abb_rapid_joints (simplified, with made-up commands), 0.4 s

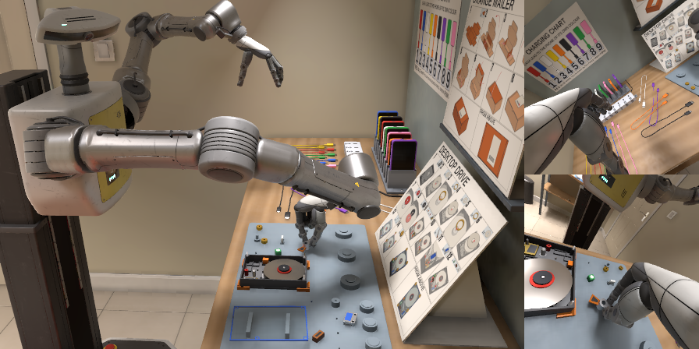R joints 93 33 -116 58 -21 80 54, 613 -56 44, -3 2 -100, -81 58 4, 0, tips 17 39 134, 18 61 136, 7 47 73, -11 44 65. L joints 61 119 -36 137 100 -65 47, 451 419 334, 0 0 -100, -100 0 0, 104, tips 9 10 133, 25 -112 135, 6 -113 135, -11 -113 131. Torso joints 641. Base. Camera 605 -1133 662, -9 92 -38, 100 9 -2
T_ROB_R: MoveAbsJ [92.7,33.2,-116.5,58.3,-21.2,79.8,54.2], v10, fine, tool0;
T_ROB_R: g_MoveTo 0.0;
T_ROB_R: Set_thumb [16.7,39.4,134.3];
T_ROB_R: Set_index [17.7,61.1,135.9];
T_ROB_R: Set_middle [6.7,47.2,73.4];
T_ROB_R: Set_ring [-10.9,43.7,65.0];
T_ROB_L: MoveAbsJ [61.4,119.4,-35.7,136.8,100.2,-65.2,47.3], v10, fine, tool0;
T_ROB_L: g_MoveTo 103.7;
T_ROB_L: Set_thumb [8.8,9.9,133.1];
T_ROB_L: Set_index [24.9,-112.5,134.8];
T_ROB_L: Set_middle [6.5,-112.6,135.3];
T_ROB_L: Set_ring [-11.4,-113.3,131.3];
Set_torso [640.8];
Set_base [0.0,0.0,0.0];

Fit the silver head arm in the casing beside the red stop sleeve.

T_ROB_R: MoveAbsJ [95.6,48.2,-115.7,80.0,-27.5,74.8,55.4], v300, fine, tool0;
T_ROB_R: Set_thumb [18.4,51.2,130.8];
T_ROB_R: Set_index [19.4,48.8,131.8];
T_ROB_R: Set_middle [6.7,47.2,69.1];
T_ROB_R: Set_ring [-10.9,45.6,60.6];
T_ROB_L: MoveAbsJ [61.3,119.5,-35.8,136.9,100.0,-65.0,47.4], v10, fine, tool0;
Set_torso [642.5];
